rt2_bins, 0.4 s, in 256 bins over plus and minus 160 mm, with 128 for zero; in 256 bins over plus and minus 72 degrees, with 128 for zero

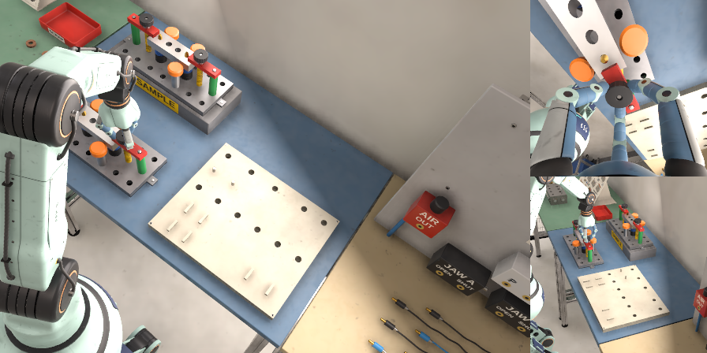R 373 185 123, 0 0 -100, 54 -84 0, 32, tips 0 -24 146, 23 10 146, -19 14 146. Base. Camera -61 -377 1149, 48 18 -86, 57 -81 16

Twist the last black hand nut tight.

0 128 128 128 127 128 67 226 128 129 127 127 131 128 127 126 127 128 128 128
